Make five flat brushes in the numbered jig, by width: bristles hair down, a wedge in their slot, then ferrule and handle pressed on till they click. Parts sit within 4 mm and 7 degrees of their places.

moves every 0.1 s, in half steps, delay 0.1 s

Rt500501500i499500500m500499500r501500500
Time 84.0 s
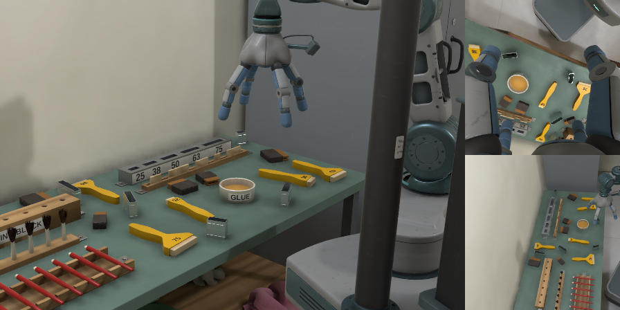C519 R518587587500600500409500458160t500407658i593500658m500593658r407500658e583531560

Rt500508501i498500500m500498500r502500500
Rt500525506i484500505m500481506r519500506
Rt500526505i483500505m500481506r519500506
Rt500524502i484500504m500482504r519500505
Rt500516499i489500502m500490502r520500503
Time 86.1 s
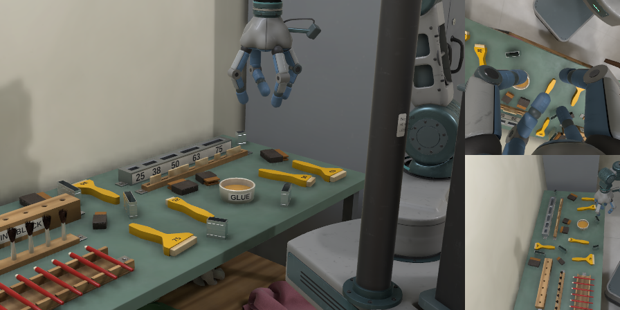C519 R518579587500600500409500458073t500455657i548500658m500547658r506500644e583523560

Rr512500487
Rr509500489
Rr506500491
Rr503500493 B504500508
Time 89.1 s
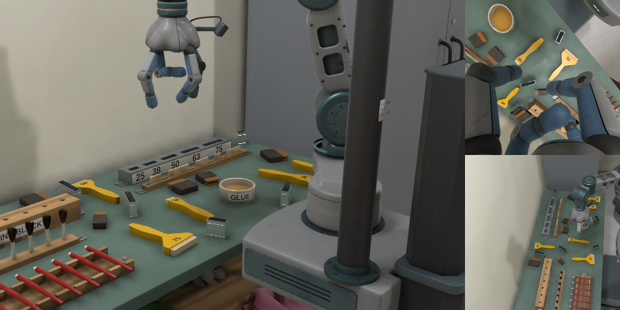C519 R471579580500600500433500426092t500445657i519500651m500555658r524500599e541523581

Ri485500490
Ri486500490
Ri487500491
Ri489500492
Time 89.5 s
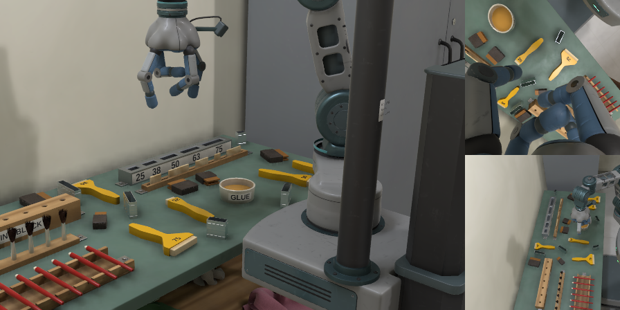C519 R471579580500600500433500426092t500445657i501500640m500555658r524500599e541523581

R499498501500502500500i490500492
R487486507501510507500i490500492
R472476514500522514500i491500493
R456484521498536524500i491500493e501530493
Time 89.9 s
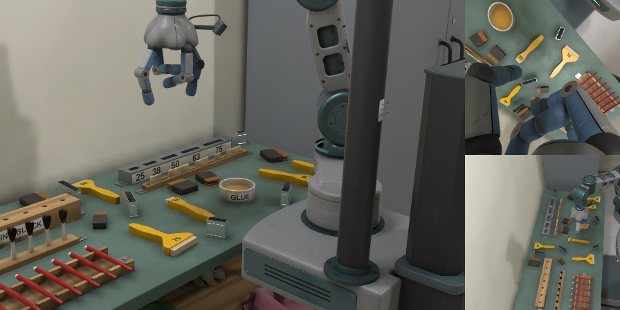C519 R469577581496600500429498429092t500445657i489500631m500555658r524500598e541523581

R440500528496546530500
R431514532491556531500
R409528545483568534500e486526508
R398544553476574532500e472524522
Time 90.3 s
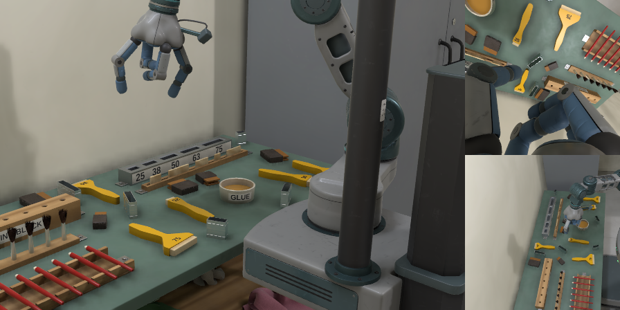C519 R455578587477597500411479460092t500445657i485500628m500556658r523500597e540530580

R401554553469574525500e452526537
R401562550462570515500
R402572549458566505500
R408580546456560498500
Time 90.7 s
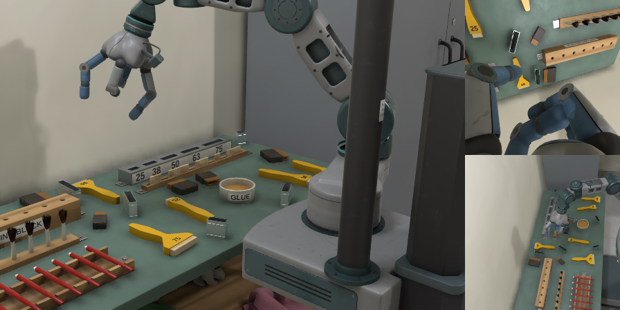C519 R433590598462592494409463517092t500445657i485500628m500556658r523500597e530535587

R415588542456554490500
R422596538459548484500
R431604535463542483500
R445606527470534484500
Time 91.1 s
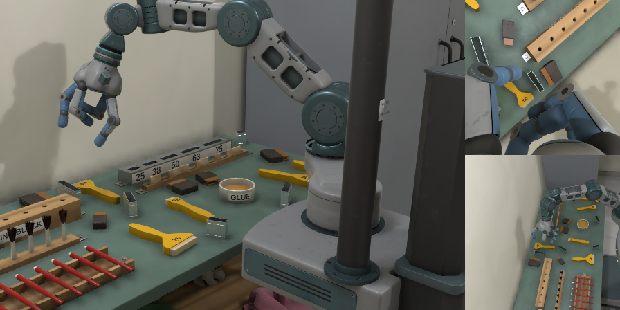C519 R416609606466592480421484559092t500445657i485500628m500556658r523500597e507544600

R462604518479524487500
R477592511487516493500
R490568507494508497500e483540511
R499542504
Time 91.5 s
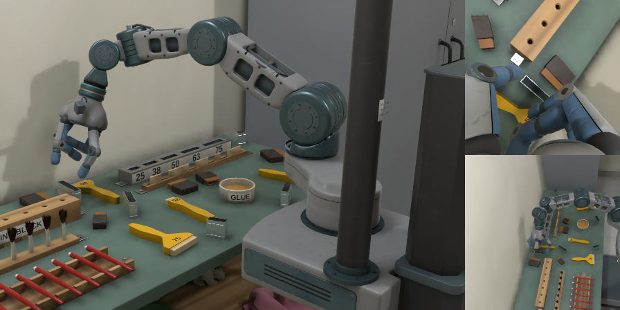C519 R408630610470591472431500573092t500445657i485500628m500556658r523500597e492556606

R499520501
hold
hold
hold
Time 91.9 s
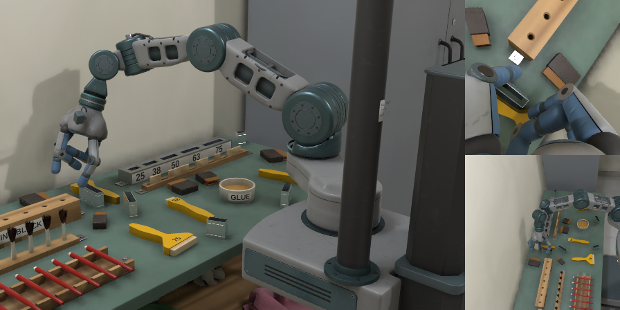C519 R408634610470591472431500573092t500445657i485500628m500556658r523500597e491560607

R511492497510500490500
R525488492518500479500
R538490485528500469500
R547496485534500463500
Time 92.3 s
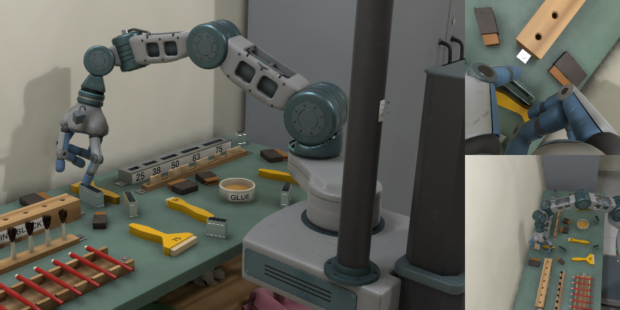C519 R412633609479596480432500573092t500445657i485500628m500556658r523500597e492557604

R543502483531500466500
R531506486523500475500
R517506492513500487500
R506502497506500494500
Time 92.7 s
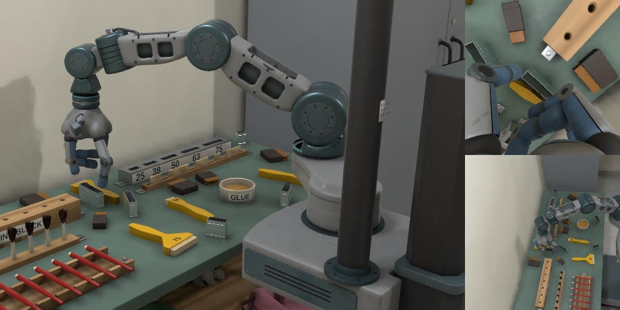C519 R420633607499600499431500573092t500445657i485500628m500556658r523500597e490556593

hold
hold
R501510499
R503518500
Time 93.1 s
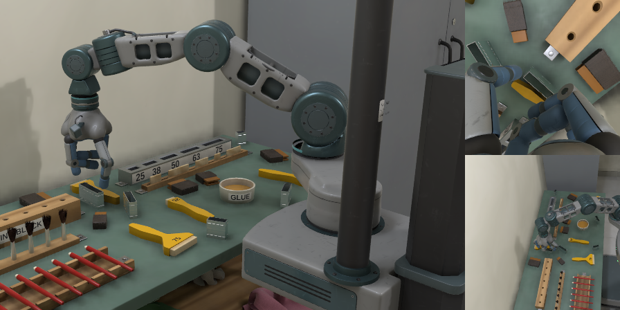C519 R420634607500600500431500573092t500445657i485500628m500556658r523500597e490556591

R501528501
R500534500e499516501
R501530499e501520501
R500520500e499512501
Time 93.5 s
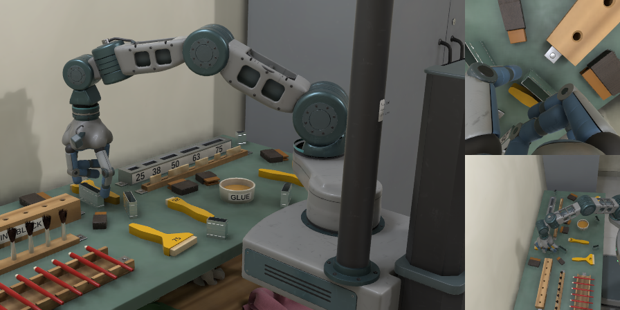C519 R421640607500600500431500573092t500445657i485500628m500556658r523500597e489558592

hold
hold
hold
hold
Rt500510500m500488500
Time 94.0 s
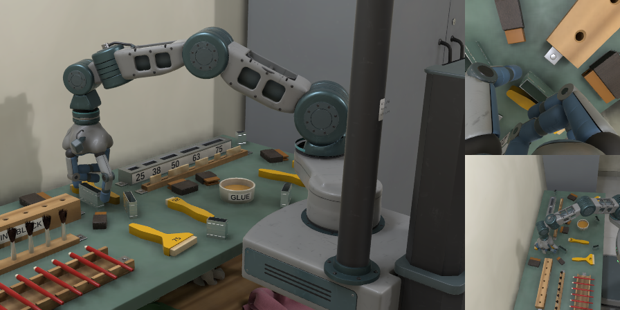C519 R421642607500600500431500573092t500445657i485500628m500556658r523500597e489560592

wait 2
Rm500494500
Rt500505500m500491499
Rt500507499m500487498
Rt500509499m500484497
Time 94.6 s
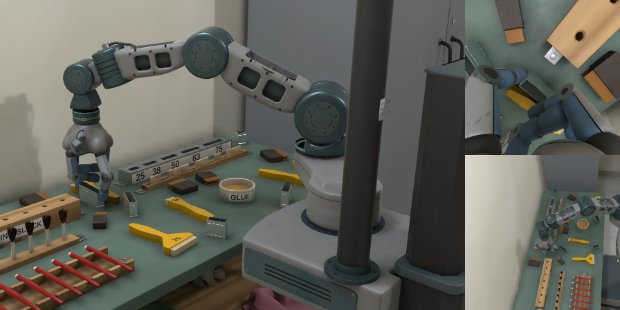C519 R421642607500600500432500573074t500453658i485500628m500546658r523500597e489560592

Rt500511499m500482496
Rt500513498
Rt500515497
R500502500
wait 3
R503480500500502500500
R506458500500504500500
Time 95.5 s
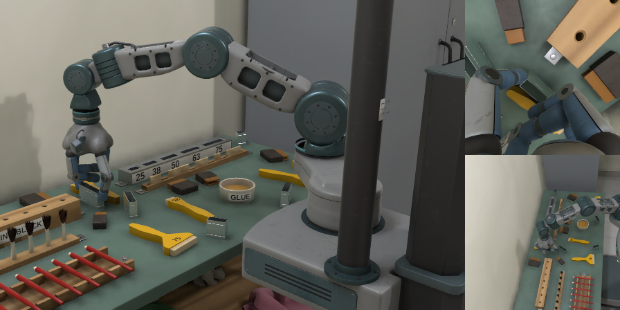C519 R421642607500600500431500573073t500454658i485500628m500546658r523500597e489559592

R523436503500514500500
R547430507500528500500
R576442512501546501500
R598464513503560500500e591456498
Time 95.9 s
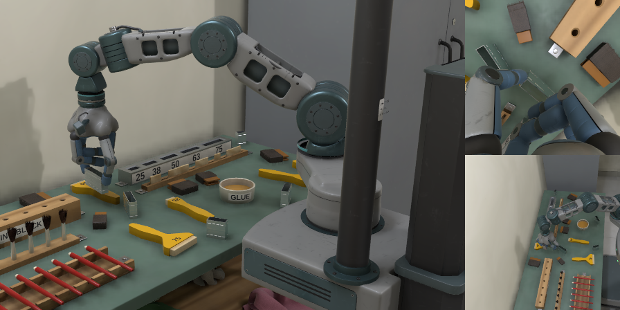C519 R426630607500600500440500580073t500454658i485500628m500547659r523500597e495552591

R606500513500564500500
R599532515500560500500
R572558510500544500500
R541568504500528500500
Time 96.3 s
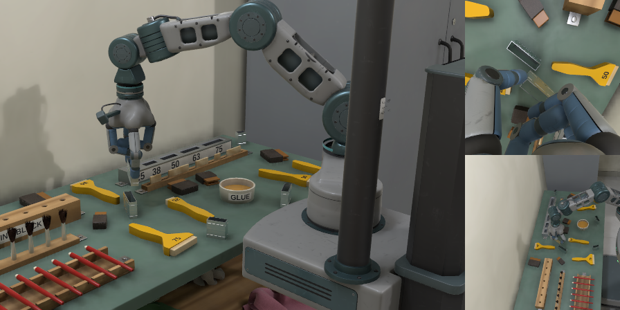C519 R447629611499600502481498598073t500454658i485500628m500547659r523500597e514544591

R518558502
R504538501
R501520501
R500506500500500500500
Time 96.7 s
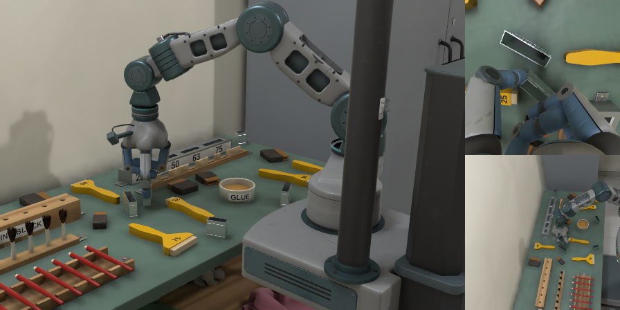C519 R453641611500600502493498600073t500454658i485500628m500547659r523500597e516546592

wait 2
Rt500494500m500506500
Rt500490500m500510500
Rt500487499m500512499
Rt500494500m500507500
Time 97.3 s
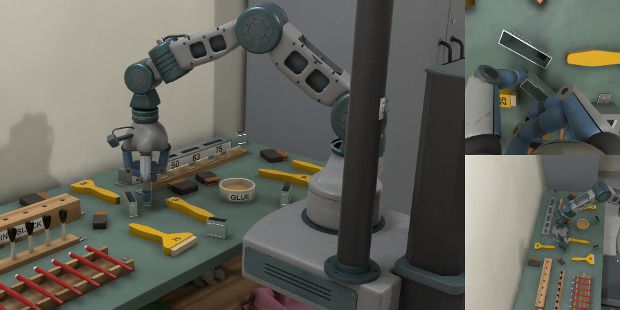C519 R453641611500600502493498600078t500452658i485500628m500549659r523500597e516546592

Rt500503500m500499500
Rt500507500m500495499
hold
Rm500496500
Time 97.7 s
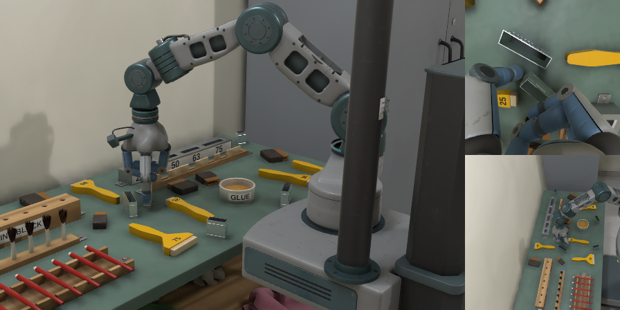C519 R453642611500600502493498600089t500448658i485500628m500555658r523500597e516546592

Rm500498500
Rt500501500
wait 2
R500482500
R497462497
R489456486
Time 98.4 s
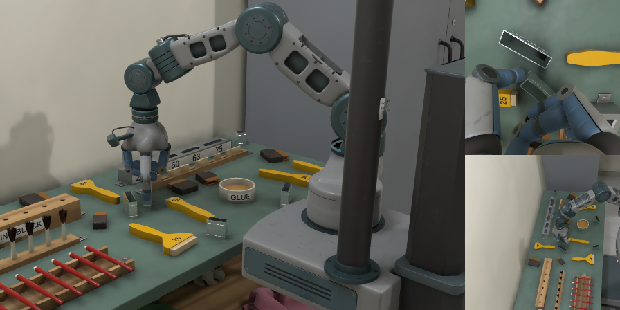C519 R453640611500600502493498600082t500451658i485500628m500552658r523500597e516546592

R479462467499498499500
R461474443499496499500
R447488423499496499500e462508473
R440500411500494500500e452518466
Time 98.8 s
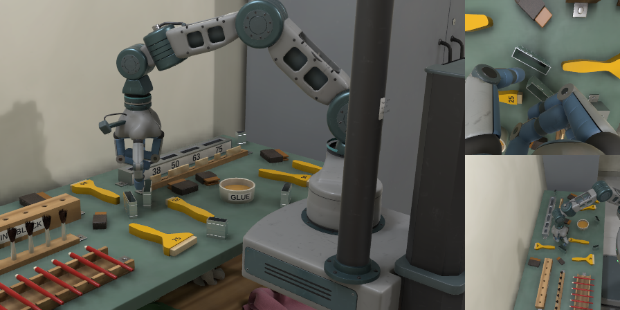C519 R448632605500600501492499600082t500451658i485500628m500552658r523500597e515543589

R440508411500494500500e449520466
R445516419499496501500e451520470
R454522433497496500500e456524476
R469526455
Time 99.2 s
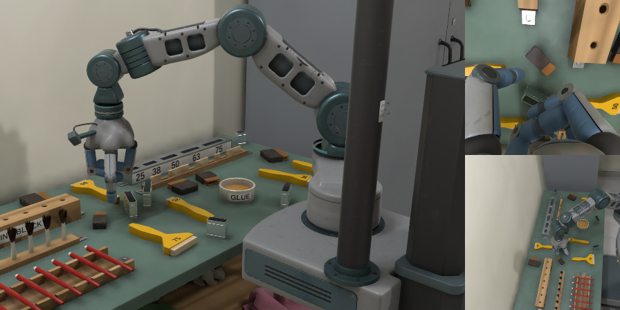C519 R435634586500600501488499599082t500451658i485500628m500552658r523500597e504547582

R483526474500498500500
R494518489
hold
R500500500
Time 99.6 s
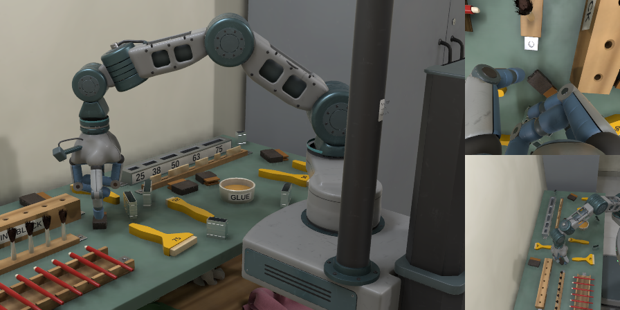C519 R431638579500600501486500599082t500451658i485500628m500552658r523500597e499551579

hold
hold
R501508501
R501518501499500501500
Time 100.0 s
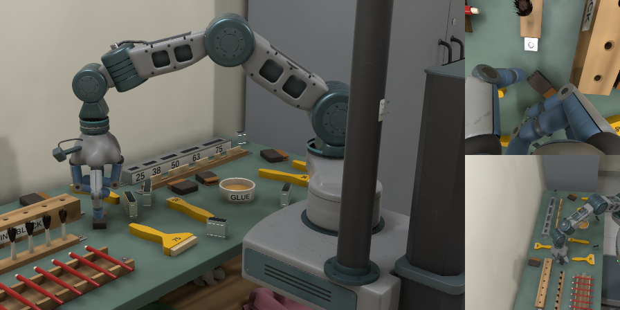C519 R431638579500600500486500599082t500451658i485500628m500552658r523500597e499551579

R500528503
R499530501
R500526500
R500520500
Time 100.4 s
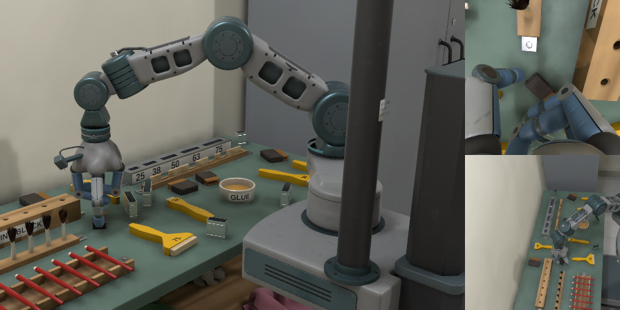C519 R431644579500600500486500599082t500451658i485500628m500552658r523500597e498553580

hold
R500502500
hold
hold
Rt500512500m500489500
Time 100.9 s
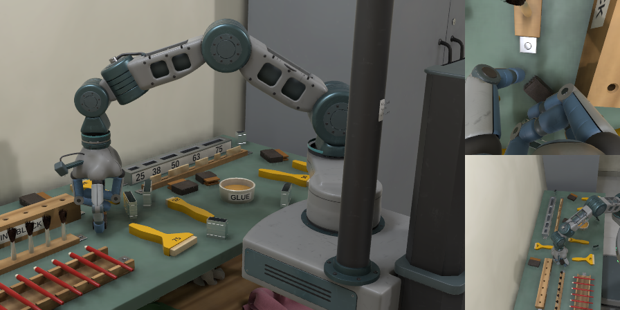C519 R431646579500600500486500599082t500451658i485500628m500552658r523500597e498554579

Rt500513500m500488501
Rt500510500m500488501
Rm500488500
Rm500488499
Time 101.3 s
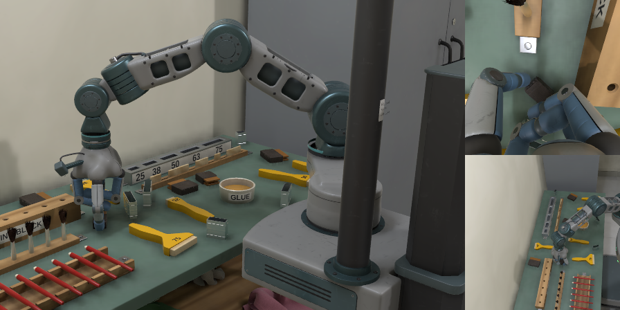C519 R431646579500600500486500599060t500462658i485500628m500541658r523500597e498554579

Rt500503499m500486497
Rt500505498
Rt500507498
Rt500510497
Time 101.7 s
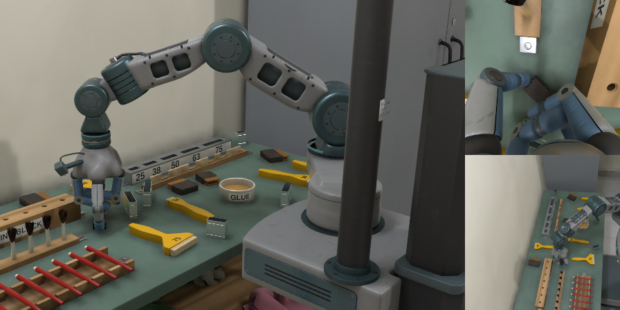C519 R431646579500600500486500599056t500461658i485500628m500536659r523500597e498554579

Rt500511497
hold
hold
R501476501
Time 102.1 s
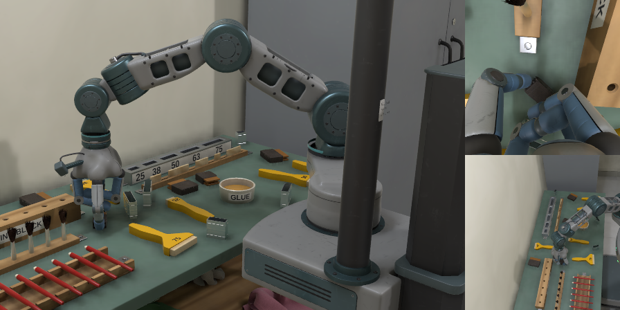C519 R431646579500600500486500599054t500464657i485500628m500537659r523500597e498554579

R508452500500496500500
R533432499500482500500
R561426496501468501500
R591440495501452501500
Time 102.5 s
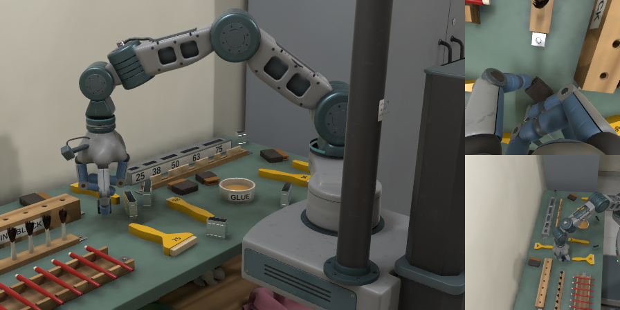C519 R435635579499600500478500597054t500464657i485500628m500537659r523500597e502548579

R612466493501440501500
R617502494503436500500e602460486
R612532493503440500500e586474485
R588560495501454499500
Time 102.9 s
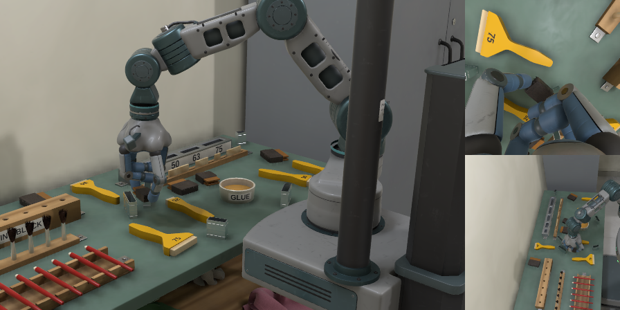C519 R458631578497600502439497579054t500464657i485500628m500537659r523500597e523537577

R557572497501468499500
R527564499500484497500
R510544499
R503522500
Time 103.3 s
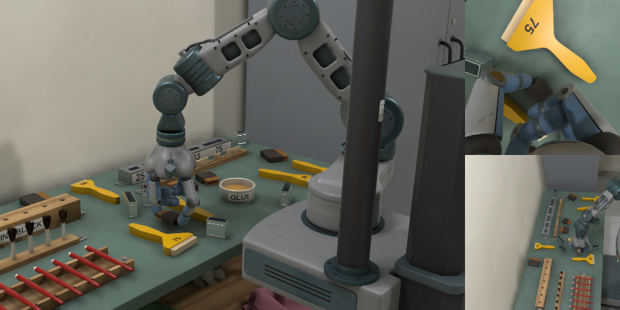C519 R469644578498600502424497565054t500464657i485500628m500537659r523500597e529537576

hold
R500500500
hold
Rt500497500m500503500
Rt500495500m500505500
Rt500494500m500506500
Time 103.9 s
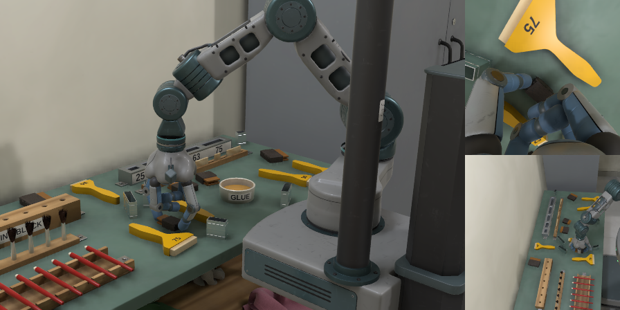C519 R469646577498600502425497566055t500464657i485500628m500538659r523500597e528538576

Rt500497500
Rt500500501m500500499
Rm500498499
Rt500501500m500498499
Rm500499499
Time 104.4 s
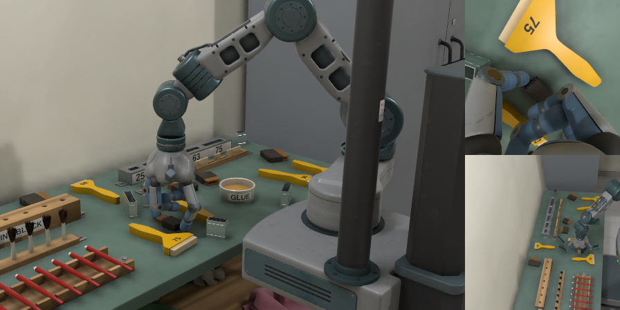C519 R469646577498600502425497566063t500460658i485500628m500541658r523500597e528538576

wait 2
R500482500t500499500
R499464501500498500500
R499462501497488497500
R497474503494474494500
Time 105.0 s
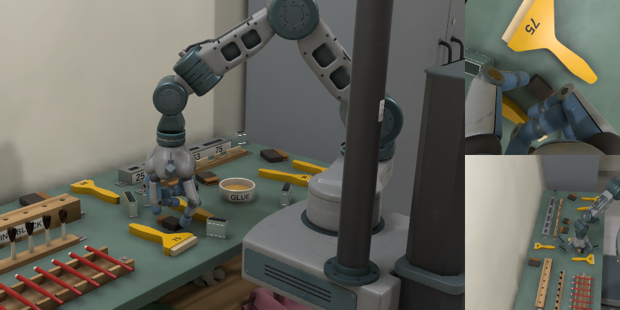C519 R469642578497600502424497565063t500459657i485500628m500541658r523500597e529536576

R491484506492454491500
R490490507486438489500
R490494510482428487500e465522527
R491496511480424489500e462526527
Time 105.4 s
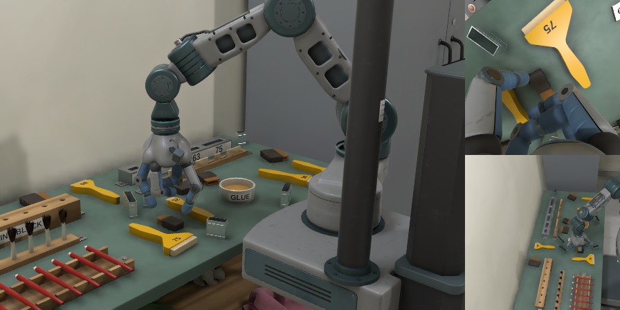C519 R468638578504600495408505539063t500459657i485500628m500541658r523500597e527536579

R490498510477424491500e459524529
R489500508473424493500e455524534
R490500510470424496500e456528535
R490500510469426497500e455534537
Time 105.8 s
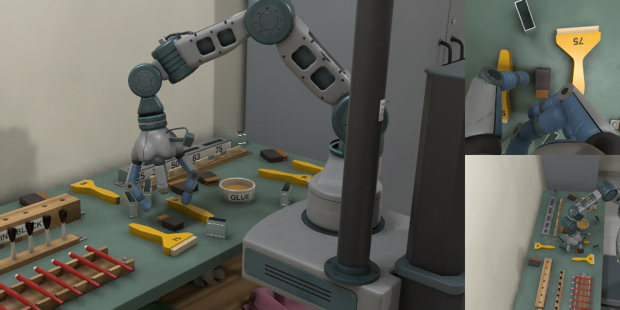C519 R466638580517597485403514481063t500459657i485500628m500541658r523500597e518541585

R491502508470432498500
R493506507472442500500
R494506506476458501500
R499506504484472501500
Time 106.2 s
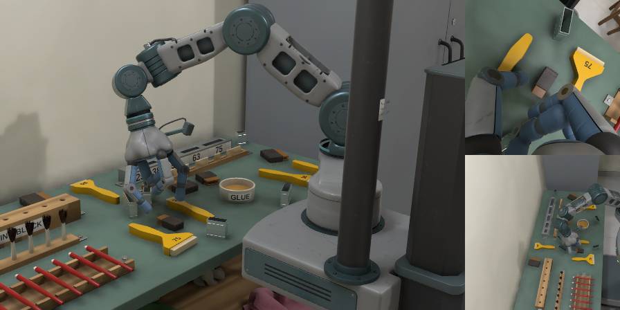C519 R464638581528593475425506434063t500459657i485500628m500541658r523500597e508548592

R499504501493486501500
R500502500497496500500
R500500500
hold
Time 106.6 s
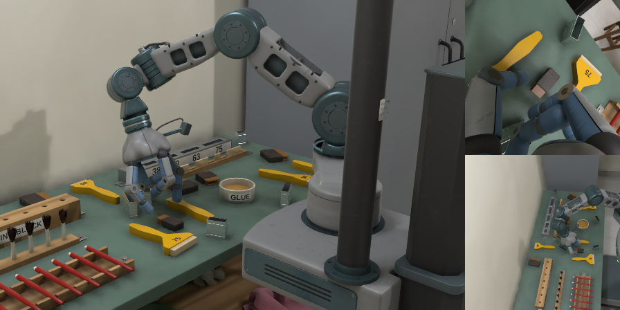C519 R464639582531591473435500424063t500459657i485500628m500541658r523500597e505550595

Rt500511500m500489500
Rt500513500m500490500
Rm500490500
Rm500494500
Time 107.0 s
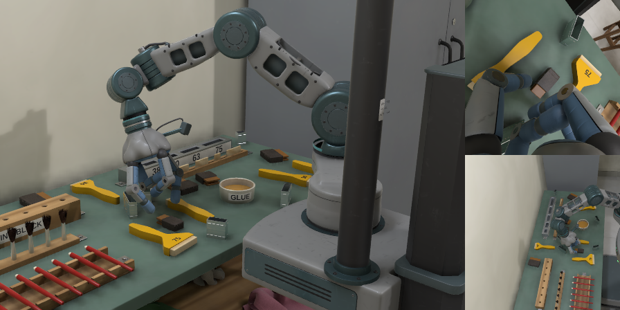C519 R464639582531591472434500425048t500467658i485500628m500534658r523500597e505550595

hold
hold
hold
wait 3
R500508500
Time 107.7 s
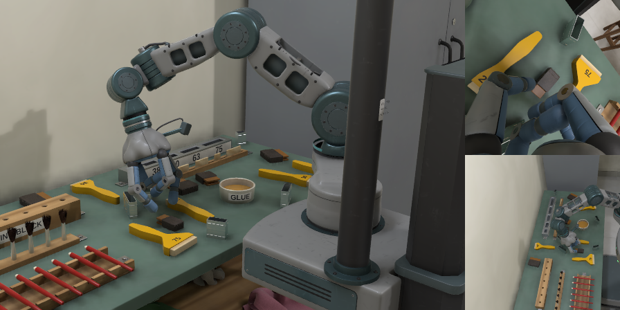C519 R464639582531591472434500425038t500472657i485500628m500528658r523500597e505550595

R500518500501502499500
R499526499
R499530499500502500500
R500526500
